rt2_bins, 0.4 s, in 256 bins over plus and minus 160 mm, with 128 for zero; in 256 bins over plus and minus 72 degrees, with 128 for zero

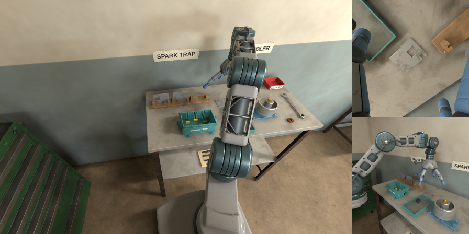R 641 -258 126, 0 0 -100, 100 -2 0, 160, tips 0 -93 158, 121 0 140, 0 92 158, -121 0 140. Base. Camera 17 148 650, 65 -13 -75, -20 -98 0

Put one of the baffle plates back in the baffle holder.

0 121 124 125 128 128 83 49 128 140 128 128 128 128 128 117 128 128 128 128 128 128 128
